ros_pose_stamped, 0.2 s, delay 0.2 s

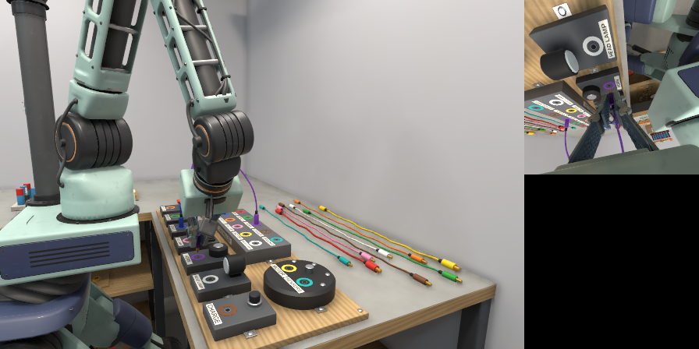R 213 -86 71, 0 64 -77, -100 -1 0, 11. Base. Camera 86 -690 309, 40 90 -17, 92 -40 1
pose: {position: {x: 0.2128, y: -0.0860, z: 0.0712}, orientation: {x: -0.667, y: 0.663, z: 0.241, w: 0.241}}
gripper: {position: 0.0106}
base: {forward: 0.0000, left: 0.0000, turn_left: 0.000}

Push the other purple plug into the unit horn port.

pose: {position: {x: 0.2128, y: -0.0860, z: 0.0586}, orientation: {x: -0.667, y: 0.663, z: 0.241, w: 0.241}}
gripper: {position: 0.0001}
